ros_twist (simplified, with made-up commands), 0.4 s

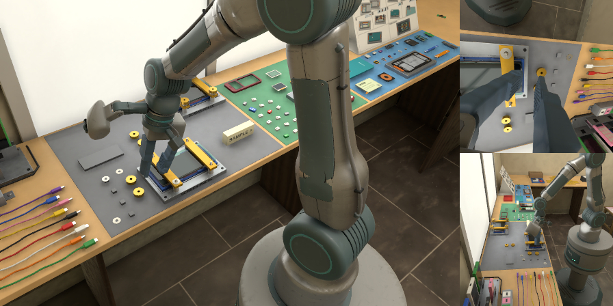R 466 -42 74, 14 20 -97, 58 78 25, 26. Base. Camera 22 474 760, 30 -67 -68, -88 -47 6

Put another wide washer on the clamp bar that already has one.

twist: {linear: {x: 0.194, y: 0.064, z: -0.055}, angular: {x: -0.05, y: 0.03, z: -0.28}}
gripper: {position: 0.026}
cmd_vel: {linear: {x: 0.000, y: 0.000}, angular: {z: 0.000}}
